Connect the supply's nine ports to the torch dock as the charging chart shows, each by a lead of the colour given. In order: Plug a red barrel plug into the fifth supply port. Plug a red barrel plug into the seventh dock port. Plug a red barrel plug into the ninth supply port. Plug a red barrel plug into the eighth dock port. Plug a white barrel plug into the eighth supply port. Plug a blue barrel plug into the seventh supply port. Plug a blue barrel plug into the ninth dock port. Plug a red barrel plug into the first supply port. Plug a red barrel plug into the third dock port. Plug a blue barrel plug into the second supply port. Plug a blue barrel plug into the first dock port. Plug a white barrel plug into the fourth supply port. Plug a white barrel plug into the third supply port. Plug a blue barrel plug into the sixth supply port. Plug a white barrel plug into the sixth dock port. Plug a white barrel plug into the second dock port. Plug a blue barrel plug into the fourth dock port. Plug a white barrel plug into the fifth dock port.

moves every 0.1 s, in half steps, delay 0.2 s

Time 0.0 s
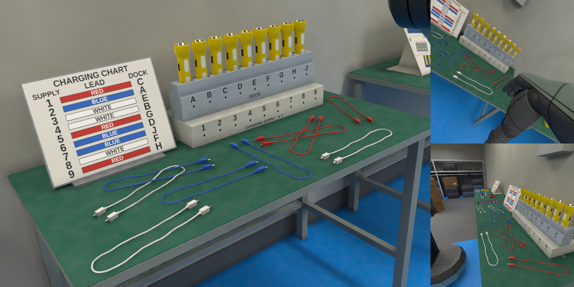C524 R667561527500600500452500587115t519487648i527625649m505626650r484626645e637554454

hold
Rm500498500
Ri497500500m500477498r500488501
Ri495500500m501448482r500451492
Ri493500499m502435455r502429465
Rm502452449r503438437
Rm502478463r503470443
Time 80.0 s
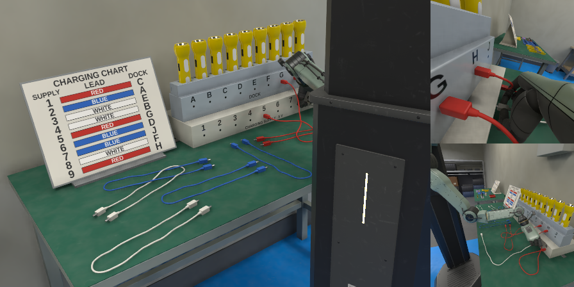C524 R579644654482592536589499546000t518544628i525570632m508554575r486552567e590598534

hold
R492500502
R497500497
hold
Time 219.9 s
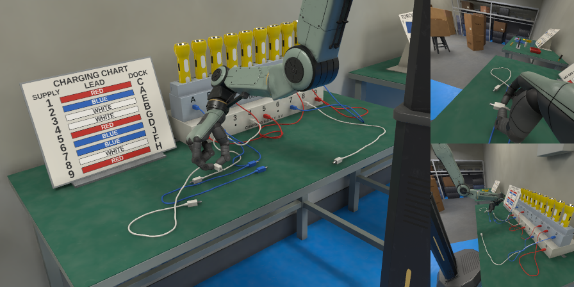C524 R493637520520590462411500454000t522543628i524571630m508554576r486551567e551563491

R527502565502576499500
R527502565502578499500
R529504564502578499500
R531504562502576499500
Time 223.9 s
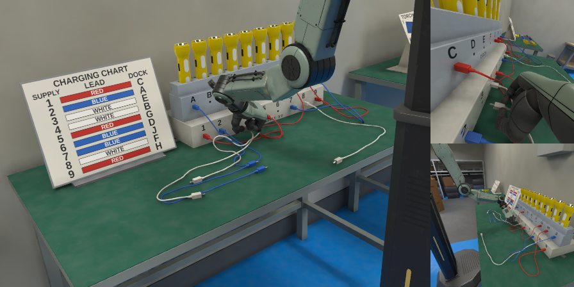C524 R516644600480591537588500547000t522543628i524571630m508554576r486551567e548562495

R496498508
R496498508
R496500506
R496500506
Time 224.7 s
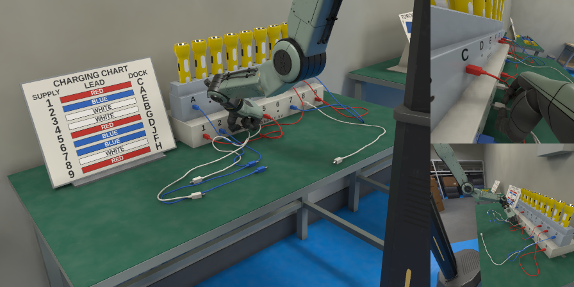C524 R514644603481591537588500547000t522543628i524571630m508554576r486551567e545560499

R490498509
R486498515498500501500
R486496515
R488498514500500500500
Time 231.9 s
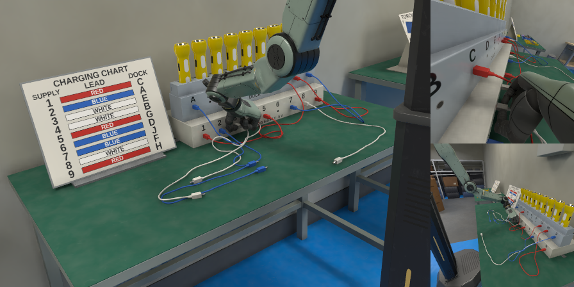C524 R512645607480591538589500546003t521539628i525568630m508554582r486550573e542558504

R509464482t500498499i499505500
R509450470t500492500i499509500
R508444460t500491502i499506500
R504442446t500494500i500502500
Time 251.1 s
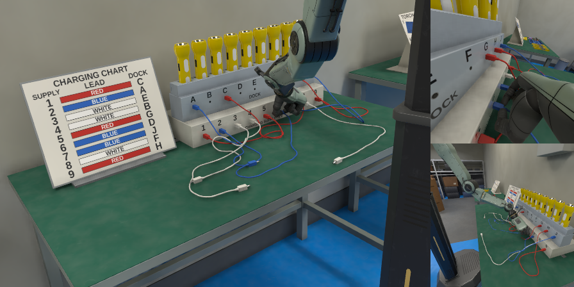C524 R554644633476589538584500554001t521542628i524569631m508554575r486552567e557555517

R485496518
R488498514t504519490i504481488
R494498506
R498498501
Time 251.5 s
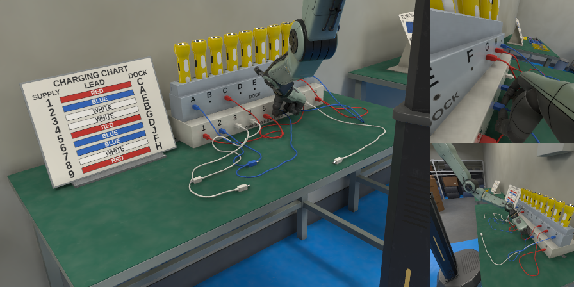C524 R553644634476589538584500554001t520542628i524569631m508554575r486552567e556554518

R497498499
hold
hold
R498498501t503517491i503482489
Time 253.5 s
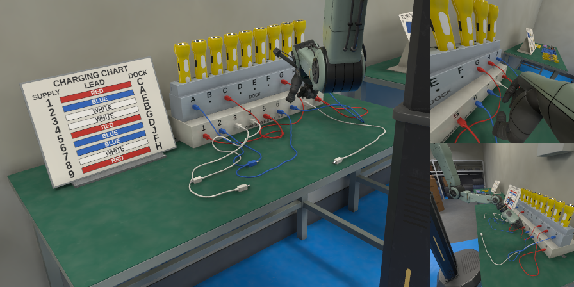C524 R563623614467590529566500575012t522534628i523578630m508552589r487548579e564565488

R526488439498466501500
R528492436498464501500
R529496434500462500500
R528498432500460500500
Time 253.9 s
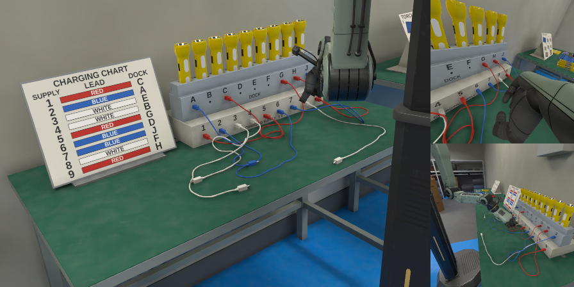C524 R569620600461590520544500590012t522534628i523578630m508552589r487548580e566566476

R528502430498458501500
R530508425498456501500
R533512420498452501500
R535518413497446499500
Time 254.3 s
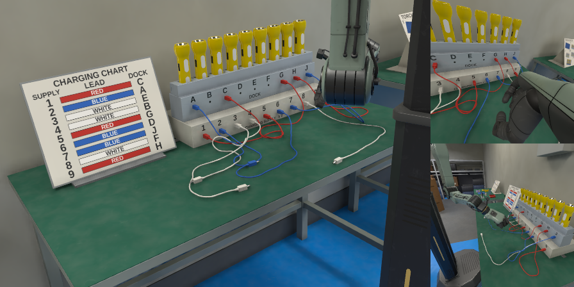C524 R575619584457590507515499599012t522534628i523578630m508552589r487548580e565567470

R537526406497442499500
R537538402497438499500
R536552404497434499500
R532562416496440499500
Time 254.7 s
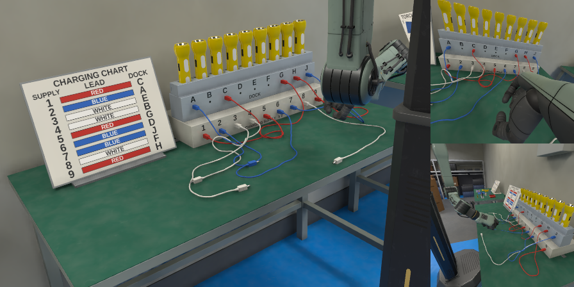C524 R583624563459591491474498597012t522534628i523578630m508552589r487548580e566567472

R524568438496450499500
R514564460496466499500
R508552479496484499500
R504534492
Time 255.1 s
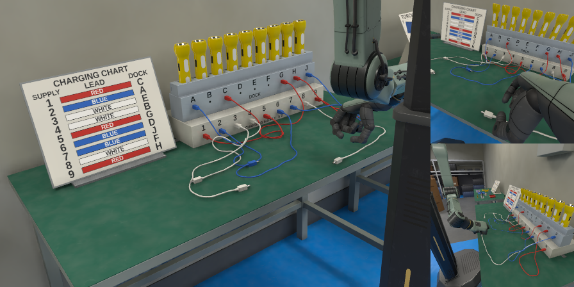C524 R589638546466591475438498578012t522534628i523578630m508552589r487548580e573566478

R501514497
hold
hold
hold
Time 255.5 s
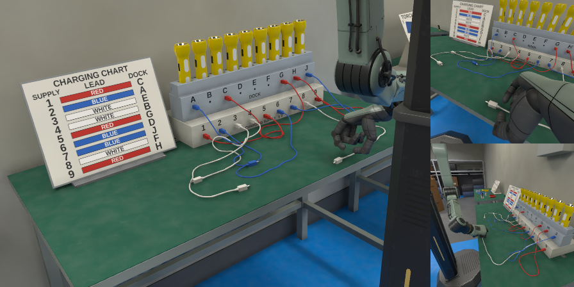C524 R590644544467590473435499576012t522534628i523578630m508552589r487548580e576565481

R489502499
R479508499
R470518497
R470526497
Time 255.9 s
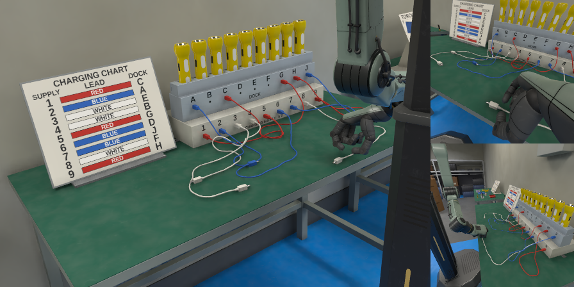C524 R589644544468590472435500576012t522534628i523578630m508552589r487548580e575565481

R480530496
R491528499
R498516501
hold
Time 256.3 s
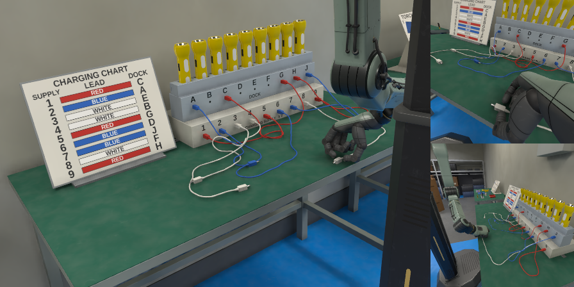C524 R583650543468590472435500576012t522534628i523578630m508552589r487548580e573566480

Rt500500501
Rt500501501i500499500
Rt500504500i500495500
Rt500505500
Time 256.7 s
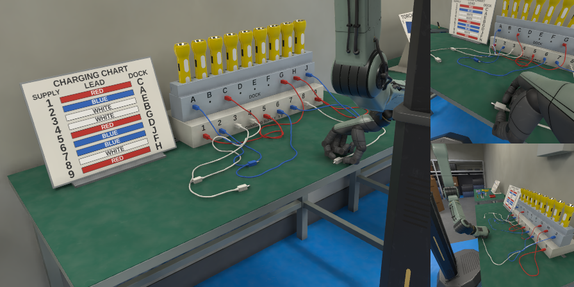C524 R583651543468591472435500576011t522534628i523578630m508552589r487548580e573566480

Ri501495500
Ri501495500
Ri501495500
Rt499502500i500495500
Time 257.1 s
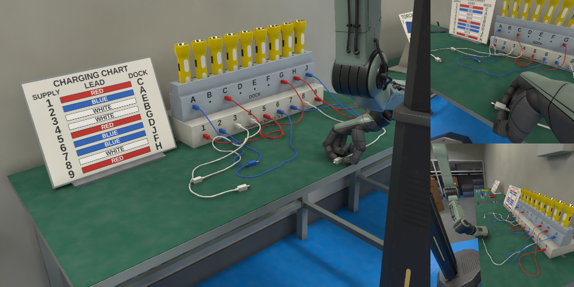C524 R583651543468591472435500576006t523538628i524573630m508552589r487548580e573566480

Rt499502500i500495500
Rt500502499i500497498
Rt501510495i502491494m500500497r500501497
Rt502517491i504485489m500500496r500500496
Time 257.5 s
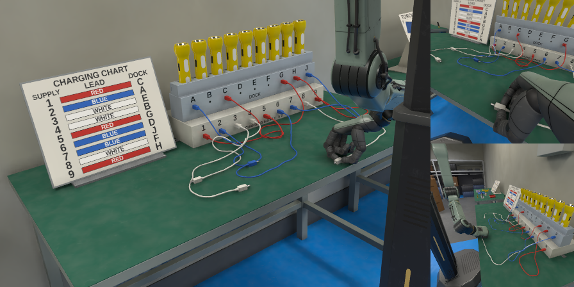C524 R583651543468591472435500576002t523539628i524568631m508552589r487548580e573566480

Rt502518491i503484490
Rt502514494i503486493m500500496r500500497
Rt501510496i502490495m500500496r500500497
Rt500508497i500491495m500500496r500500497
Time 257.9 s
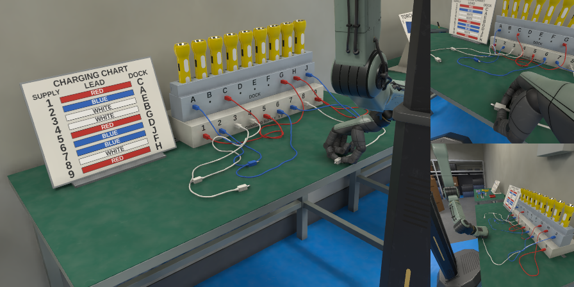C524 R582651543468590472435500576000t523540627i525567630m508552586r487548576e573566480

Rt501508497m500500496r500501497
Rt501509496i501490494m500500496r500501497
R500496500t502513495i503487493r500501497
R501476502t502511496i502489494m500500497r500501497
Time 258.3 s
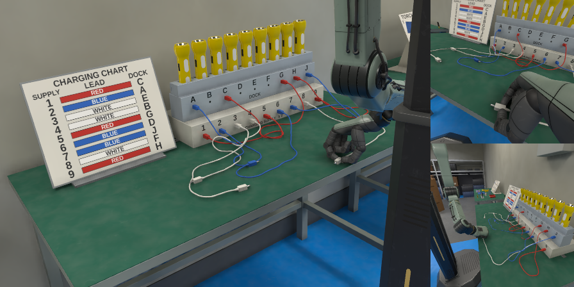C524 R582651543468591472435500576000t522540628i525567631m508552580r487549572e573566480

R498452507500504500500t502508497i502491495m500501497r500501497
R493428523500516500500t502509496i500490494
R488412542500532500500t502511495i502488493m500502499r500501498
R483414562500548500500t502514493i502486491
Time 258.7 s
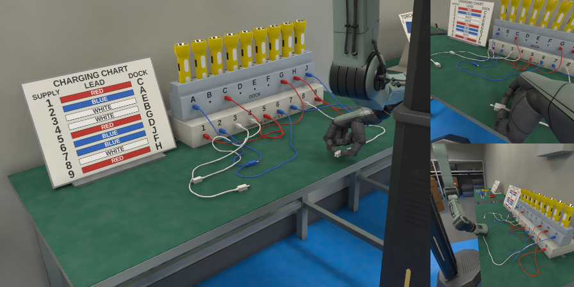C524 R582643545467591473437500578000t522541628i525567631m508553576r487550568e572566478

R476424581500556500500t503516492i503484490
R473438593501558502500t503517491i503483488
R473454597501558502500t503520490i504481487
R472466593503556501500
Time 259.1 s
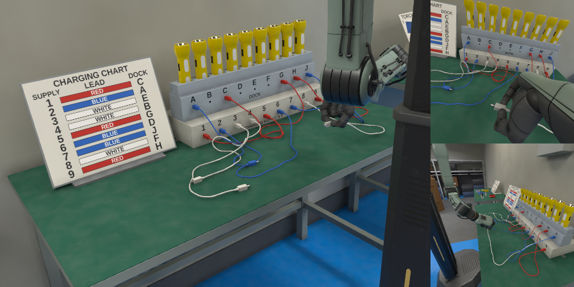C524 R578625560461591486469501595001t522541628i524567631m508554576r486551567e566567471

R473474586503552501500
R474480582503548501500
R475484578504544501500
R475488573504542499500
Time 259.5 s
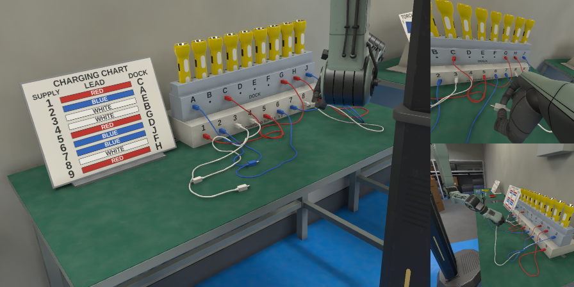C524 R572619581458591502509502600001t522541628i525568631m508555576r486551567e564567470

R477490573502542499500
R475492573502540499500
R475496571502538499500
R473496572502538499500
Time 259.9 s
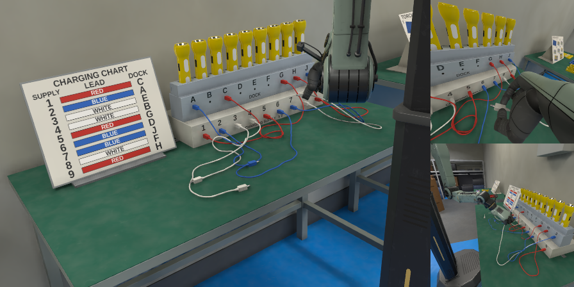C524 R568616596460591514536501593001t522541628i525568631m508555576r486551567e565567474

R472498574502538499500
R470502575501538497500
R467506578501540497500
R464508583500540500500
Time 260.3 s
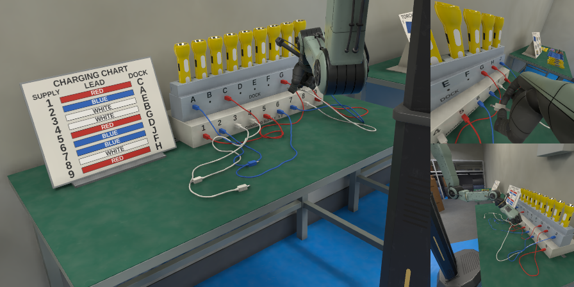C524 R561616614467590527564501577001t522541628i525568631m508555576r486551567e565565485

R463512581500536500500
R463516573499532498500
R468516557501522497500
R477514539t504519490
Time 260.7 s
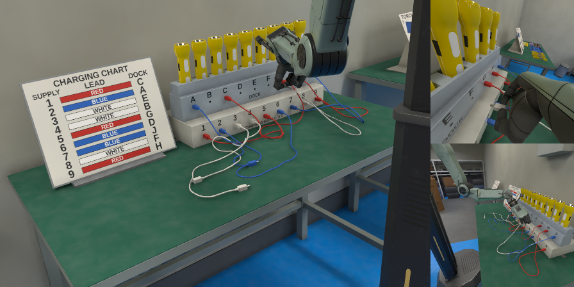C524 R554618633476591535583501556001t522541628i525568631m508555576r486551567e559560505

R488510521500502500500
R494504508
Rt504517491i503482488r500501500
Rt503513494i502486491m500500499r500501499
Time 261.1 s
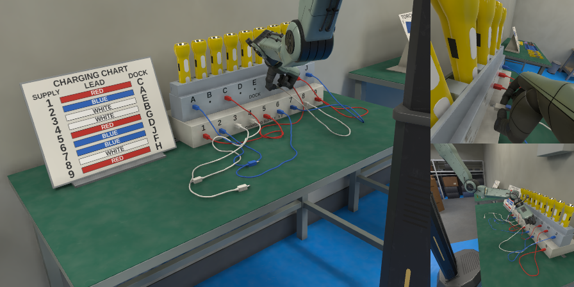C524 R550621640479591537587500550001t522541628i525568631m508555576r486551567e554554518

Rt503509496i501490494m500500498
Rt503508496i501491494m500500499
hold
Rr500500501
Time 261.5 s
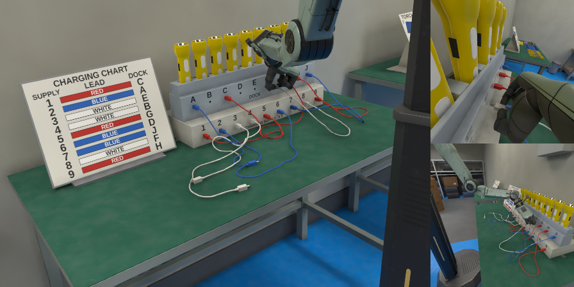C524 R550621640479591537587500550001t522541628i525567631m508555575r486552566e554554518

hold
hold
R498498501497488499500
R495496504497476497500
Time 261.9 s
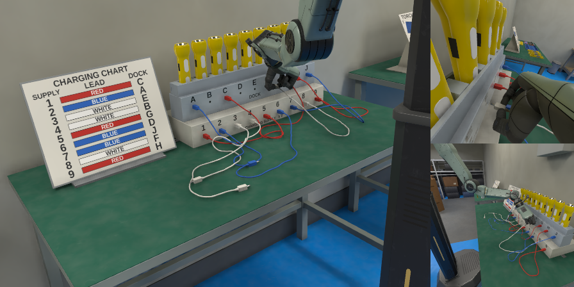C524 R550621640479591537587500550002t524540628i525567630m508555575r486552567e554554518

R494496506497480499500
R496500506
R496500506
R496500506
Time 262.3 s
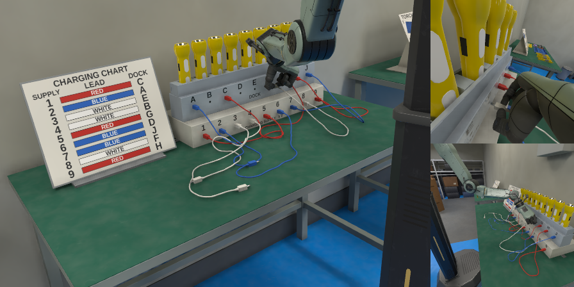C524 R549621641476592532580500560001t524540628i525567630m508555575r486552567e556554518

R494498506
R496498506
R496498506t501509496i502491495m500500501
Rt501512495i502489493
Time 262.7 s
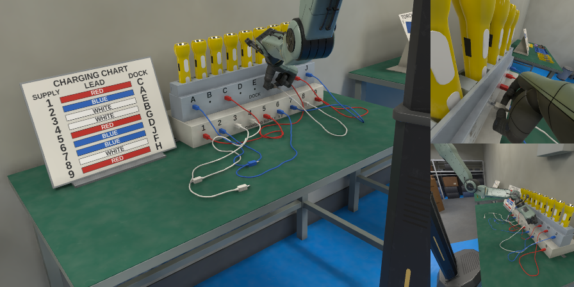C524 R548621642476592532580500560002t524540628i525567630m508555575r486552567e555553519

Rt502514494i503487492
Rt502516493i503485491
Rt503519491i504482489
R500498500t503519490i501481487
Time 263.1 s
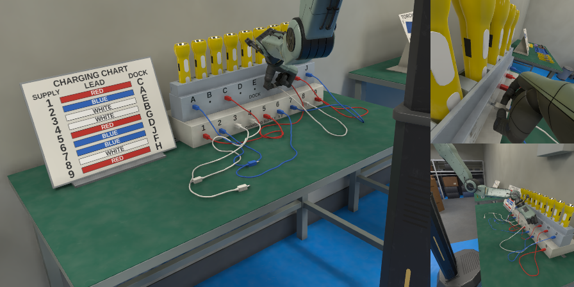C524 R548621642476592532580500560001t523541628i527567630m508555576r486552567e555553520

R504500492
R506502492t504518490i504481487
R506502498t503514493i503485490m500500499
R503502501t502510496i502489493m500500498r500500499
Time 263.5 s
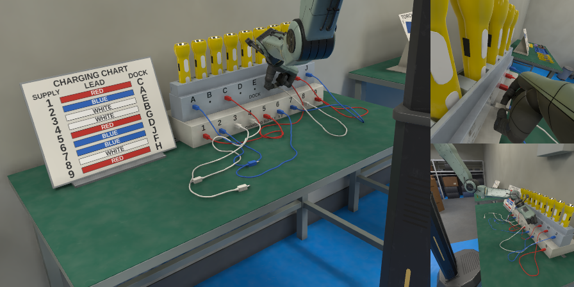C524 R548621642476592532580500560001t523541628i525568631m508555576r486552567e555554519

R499500503t502508497i501490494m500500499
R497500503
R496500506m500500501
R496500506
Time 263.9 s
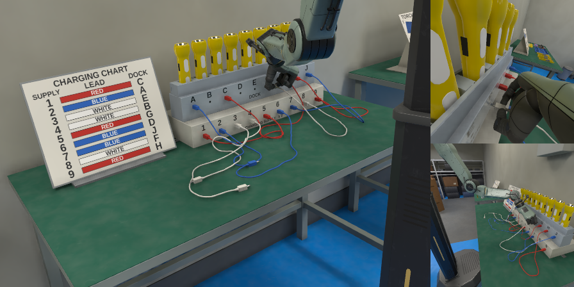C524 R548621642476592532580500560001t523541628i525568631m508555574r486552566e555554519

R496498506
hold
R497500503t501510495i502489494r500500501
Rt502513494i503487492
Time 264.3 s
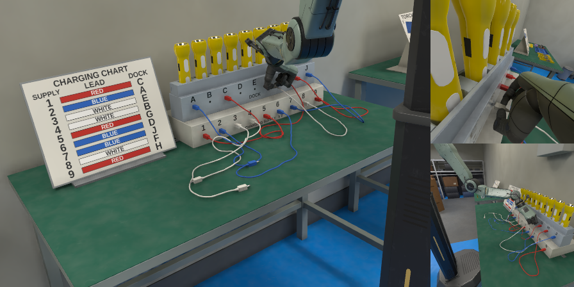C524 R548621643476592532580500560001t523540629i525567631m508555575r486552566e555553520

Rt502515493i503485491
Rt502517491i503483489
Ri501482488
Rt503519490i502480487
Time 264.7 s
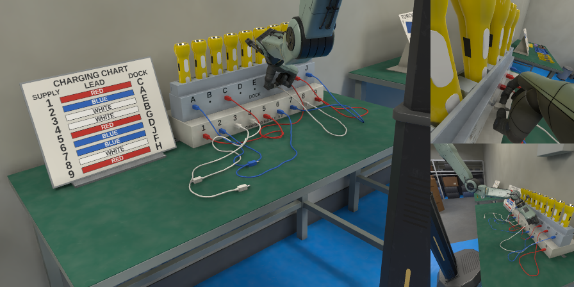C524 R548621643476592532580500560001t523541628i527568631m508555575r486552567e555553521

hold
Ri504481487
hold
R493500504497512499500
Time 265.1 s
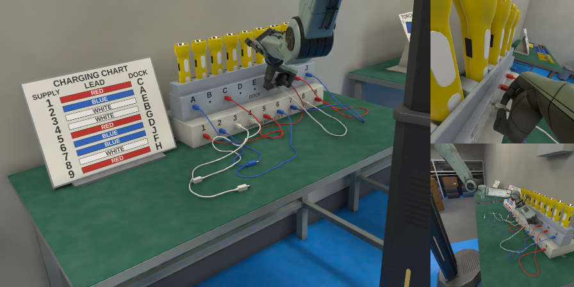C524 R547621643476592532580500560001t523541629i525568631m508555575r486552567e555553521

R484498509497530499500
R483496512497526499500
R485496513499512498500
R488496514
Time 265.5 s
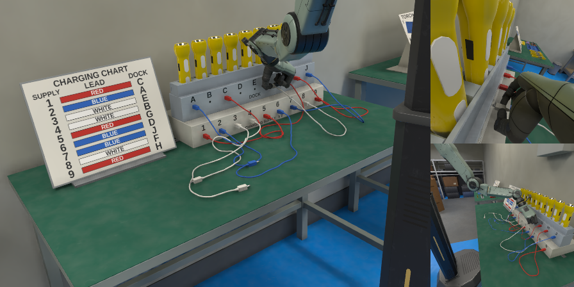C524 R547621644481592534587500549001t522541628i525568631m508555575r486552567e552550524

R489498516
R487498517
R486494515
R487496513
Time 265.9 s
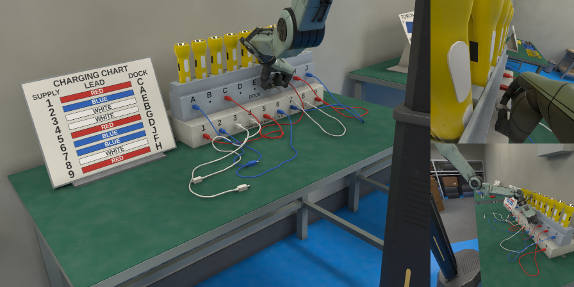C524 R546621645482592534589500546001t520541628i525568631m508555575r486552567e551548527

R489498510
R493498504
R497498497
R498498494
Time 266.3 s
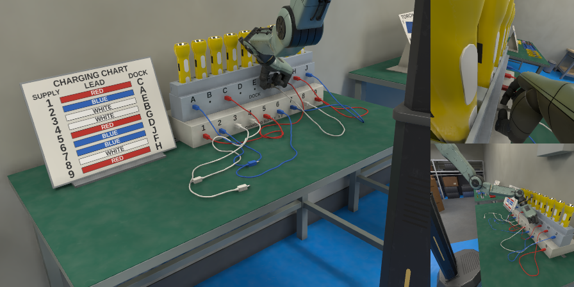C524 R545621646482592534589500546001t520541628i525568631m508555575r486552567e550547528

R499498496
hold
hold
R499498498t505517491i503482488
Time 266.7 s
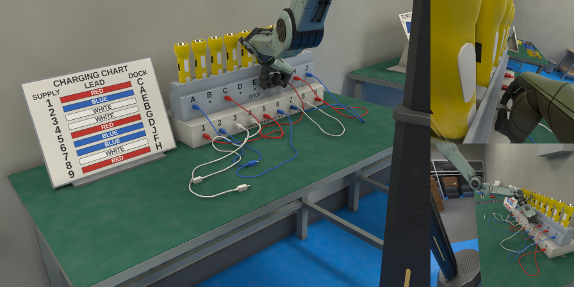C524 R545621645482592534589500546001t521541628i525568631m508555575r486552567e550548527

Rt502508496i501491495
Rt499500500i500500501
Rt500499500i500501500
Rt500499500
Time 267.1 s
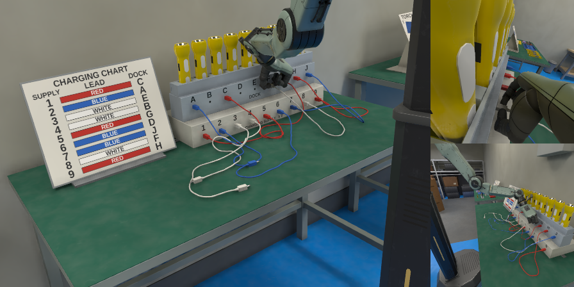C524 R545621645482592534589500546001t522541628i525568631m508555575r486552567e550548527

R501498497t500501500i500499499
R510490484t500500499i500500499
R515480468500498500500t500496499i500503499
R512476452500488500500t501491501i499510499m500499505r500498504
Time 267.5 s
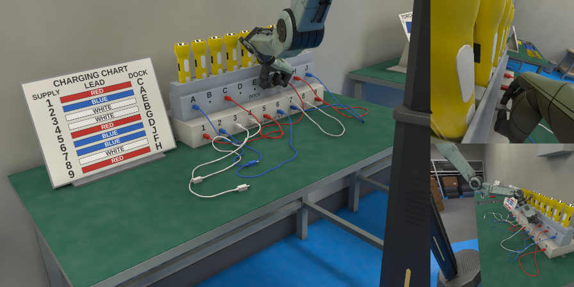C524 R545621645482592534589500546003t521540629i525570632m508555575r486552567e551548526

R508476447500476500500t501493501i499510499m500499507r500498506
R505480444500470500500t501497501i499506500m500500507r500499506
R495482434501460502500m500500507r500499507
R485484423501450502500m500500506r500499506
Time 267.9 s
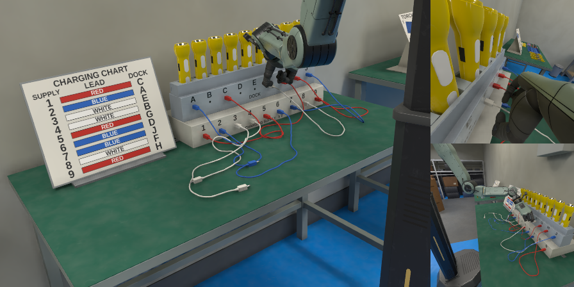C524 R548615634478592532582500557014t522533629i524579630m508553580r487550572e555556513

R480488418503446501500t500501500m500499506r500498505
R471492419503444501500i499500500r500499503
R466496421501442502500
R463500424499442503500
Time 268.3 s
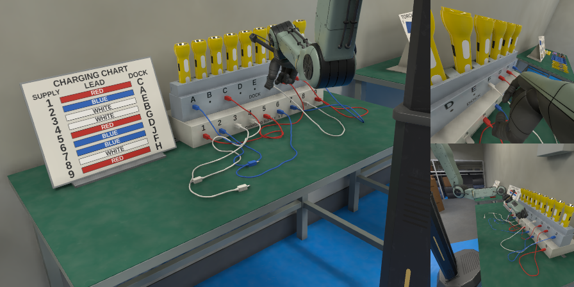C524 R544612617468592522556499583013t522534629i524579631m508553588r487549578e561564494

R458504423499440503500m500500501
R452506419499440503500
R447508414499438504500
R440512406499434504500
